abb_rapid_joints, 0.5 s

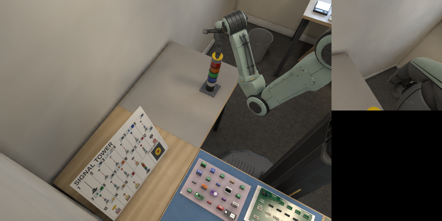R joints 20 11 135 -29 -115 28, 464 -224 351, 1 0 -100, 38 -92 0, 106, tips 20 -4 149, 27 120 150, 5 121 150, -16 121 146. Torso joints 779. Base. Camera 264 647 1178, 25 -46 -85, -88 -47 -1
MoveAbsJ [20.3,10.8,134.9,-29.0,-115.2,27.7], vmax, fine, tool0;
g_MoveTo 105.5;
Set_thumb [19.9,-4.1,148.6];
Set_index [27.3,120.0,150.0];
Set_middle [5.2,121.1,149.9];
Set_ring [-16.2,121.2,145.8];
Set_torso [779.5];
Set_base [0.0,0.0,0.0];

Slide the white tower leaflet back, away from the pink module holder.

MoveAbsJ [6.1,8.2,134.7,-25.8,-111.6,27.1], vmax, fine, tool0;
g_MoveTo 65.6;
Set_thumb [19.3,18.2,148.6];
Set_index [27.2,99.2,150.1];
Set_middle [5.2,99.7,149.9];
Set_ring [-16.2,99.7,145.8];
